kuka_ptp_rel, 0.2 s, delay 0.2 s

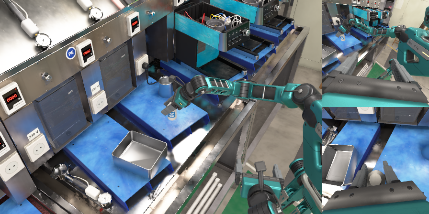R joints 46 53 -23 99 -143 88 39, 572 -426 999, 63 -26 -74, -37 -93 0, 45. L joints 64 35 -30 98 -50 89 -42, 387 74 1165, -34 -88 -33, -93 36 -1, 94. Torso joints 164. Camera 731 574 1893, -10 -75 -66, -99 16 -4

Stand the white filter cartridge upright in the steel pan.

R: PTP_REL {A1 7.01, A2 -6.92, A3 -5.70, A4 -10.01, A5 -2.45, A6 -2.18, A7 -0.61}
R: GRIP(34.7)
L: PTP_REL {A1 0.12, A2 -0.02, A3 0.01, A4 -0.05, A5 0.04, A6 0.02, A7 0.08}
SET_torso({t1 -0.8})
